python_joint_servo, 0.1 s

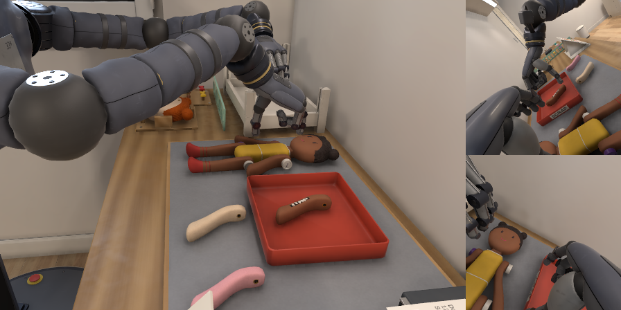R joints 89 27 -82 84 65 -66 57, 656 -42 920, -2 21 -98, 99 12 0, 51, tips 15 2 124, 15 91 125, 7 43 74, -10 40 66, -21 39 60. L joints 79 36 -63 67 121 -69 -59, 637 123 950, 8 -35 -93, -13 92 -36, 81, tips 15 1 124, 21 -95 125, 4 -95 125, -12 -95 121, -27 -95 107. Torso joints 569. Base. Camera 551 -733 1217, 2 89 -46, 100 -1 2
right.servo_j([1.554, 0.468, -1.429, 1.463, 1.143, -1.150, 1.003])
right.gripper.move(0.051)
right.move_thumb(0.015, 0.002, 0.124)
right.move_index(0.015, 0.091, 0.125)
right.move_middle(0.007, 0.043, 0.074)
right.move_ring(-0.010, 0.040, 0.066)
right.move_little(-0.021, 0.039, 0.060)
left.servo_j([1.376, 0.633, -1.108, 1.164, 2.104, -1.211, -1.023])
left.gripper.move(0.081)
left.move_thumb(0.015, 0.001, 0.124)
left.move_index(0.021, -0.095, 0.125)
left.move_middle(0.004, -0.095, 0.125)
left.move_ring(-0.012, -0.095, 0.121)
left.move_little(-0.027, -0.095, 0.107)
torso.move(0.569)
base.move(0.000, 0.000, 0.000)

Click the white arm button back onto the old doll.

right.servo_j([1.582, 0.521, -1.402, 1.531, 1.178, -1.199, 1.002])
right.gripper.move(0.050)
right.move_thumb(0.015, 0.001, 0.124)
right.move_middle(0.007, 0.044, 0.073)
right.move_ring(-0.010, 0.040, 0.065)
left.servo_j([1.380, 0.635, -1.105, 1.170, 2.105, -1.215, -1.015])
left.move_middle(0.004, -0.095, 0.126)
left.move_little(-0.027, -0.096, 0.107)
base.move(0.000, 0.000, -0.001)
